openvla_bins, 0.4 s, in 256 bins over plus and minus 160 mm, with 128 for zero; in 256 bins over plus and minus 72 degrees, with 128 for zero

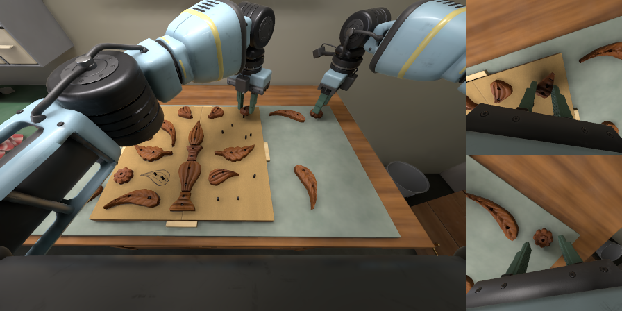R 299 -171 528, 0 57 82, 68 -60 42, 55. L 42 -156 502, 0 58 82, 86 41 -29, 30. Base. Head 0 55. Camera 386, 0 -57 -82

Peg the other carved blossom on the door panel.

127 136 139 128 127 127 127 127 132 131 128 127 127 0 128 128 128 128 128
